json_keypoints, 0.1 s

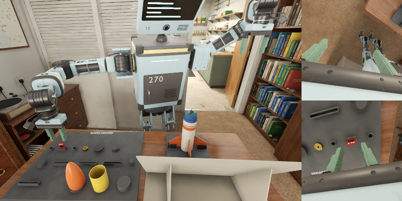R 324 -589 83, 0 0 -100, -24 -97 0, 44. L 317 391 421, 0 0 -100, 0 -100 0, 110. Base. Camera 910 -275 521, -87 20 -45, 23 97 -2
{"right": {"points": [324.2, -588.6, 203.3, 331.8, -557.6, 83.3, 316.4, -619.8, 83.3]}, "left": {"points": [316.7, 391.5, 540.6, 316.7, 326.5, 420.6, 316.7, 456.5, 420.6]}, "base": [0.0, 0.0, 0.000]}

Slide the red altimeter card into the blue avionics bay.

{"right": {"points": [324.1, -587.7, 196.8, 332.0, -557.0, 76.7, 316.6, -619.2, 76.9]}, "left": {"points": [316.4, 391.8, 540.5, 316.4, 326.8, 420.5, 316.5, 456.8, 420.5]}, "base": [0.1, 0.0, 0.000]}
